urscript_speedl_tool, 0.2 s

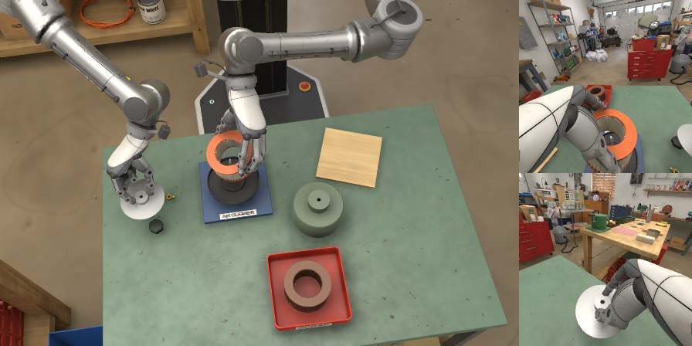R -318 1123 534, 21 88 -42, -89 0 -45, 14, tips 15 30 134, 17 71 136, 7 49 68, -11 47 60. L -101 1045 600, -37 89 -26, -57 0 82, 98, tips 9 9 133, 25 -106 137, 7 -105 136, -11 -101 131. Base. Camera 1236, -3 89 46, 100 4 0

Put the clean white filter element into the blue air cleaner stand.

speedl(in_tool([0.000, 0.000, 0.000, 0.00, 0.00, 0.00]), a=5) # right
rq_move(255) # right
set_thumb([0.000, 0.000, 0.000]) # right
set_index([0.000, 0.000, 0.000]) # right
set_middle([0.000, 0.000, 0.000]) # right
set_ring([0.000, 0.000, 0.000]) # right
speedl(in_tool([-0.076, 0.007, 0.185, 0.00, 0.00, 0.00]), a=5) # left
rq_move(50) # left
set_thumb([-0.005, 0.000, 0.000]) # left
set_index([0.000, 0.000, 0.000]) # left
set_middle([0.000, 0.000, 0.000]) # left
set_ring([0.000, 0.000, 0.000]) # left
set_base([0.000, 0.000, 0.00])
